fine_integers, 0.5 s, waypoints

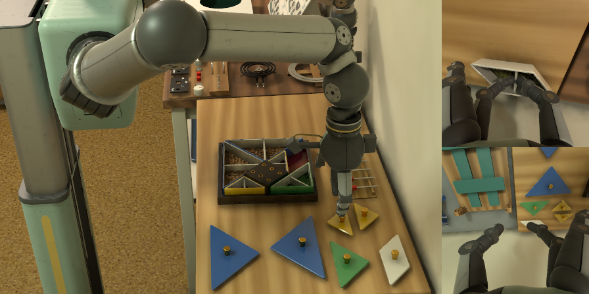R 513 -385 254, 0 0 -100, 0 100 0, 40, tips 0 -30 145, 23 100 131, 0 28 146, -23 100 131. L 659 370 37, 0 -16 -99, 0 99 -16, 0, tips 0 9 144, 23 -89 140, 0 -7 146, -23 -89 140. Camera 306 -1386 1036, 0 84 -55, 100 -3 -4
51313,-38520,25427,-1,-31396,-12,3997,0,-2994,14510,2303,10021,13132,0,2774,14645,-2303,10021,13132,65898,36994,3690,1,-31269,2586,0,0,925,14429,2303,-8918,13971,0,-673,14578,-2303,-8907,13990

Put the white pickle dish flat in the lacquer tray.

51286,-38515,25441,0,-31409,-18,3982,0,-2985,14518,2303,10407,12745,0,2762,14653,-2303,10407,12745,64069,33649,10244,-52,-31279,2587,0,0,-443,13753,2303,-8122,14384,0,1403,13445,-2303,-8339,14302
